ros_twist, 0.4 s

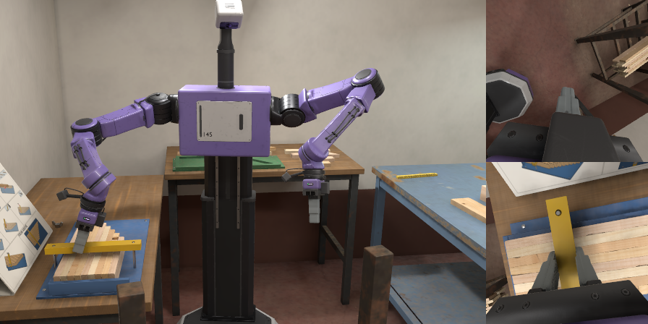R 575 -388 909, 5 -32 -95, -99 -17 0, 31. L 440 304 954, 33 3 -94, 89 -34 30, 0. Base. Camera 1846 132 1530, -96 -4 -27, -4 100 1

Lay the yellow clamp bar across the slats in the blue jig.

right_twist: {linear: {x: -0.001, y: 0.001, z: -0.031}, angular: {x: 0.00, y: 0.00, z: 0.00}}
right_gripper: {position: 0.020}
left_twist: {linear: {x: 0.000, y: 0.000, z: 0.000}, angular: {x: 0.00, y: 0.00, z: 0.00}}
left_gripper: {position: 0.000}
cmd_vel: {linear: {x: 0.000, y: 0.000}, angular: {z: 0.000}}
